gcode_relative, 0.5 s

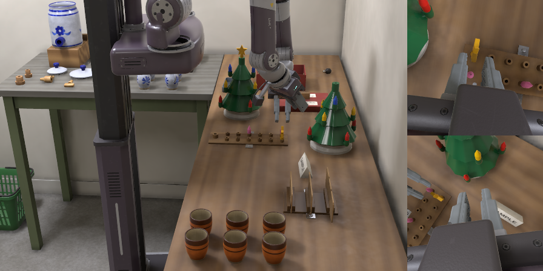R 429 -175 184, 52 37 -77, 58 -81 0, 20. L 403 -23 77, -7 -64 -77, -100 10 1, 24. Base. Camera 152 -1692 805, 0 91 -42, 100 -1 -3

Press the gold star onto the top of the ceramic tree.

T1 G91 G1 X0.1 Y-0.4 Z-0.1
T2 G91 G1 X-3.0 Y-24.5 Z-30.6
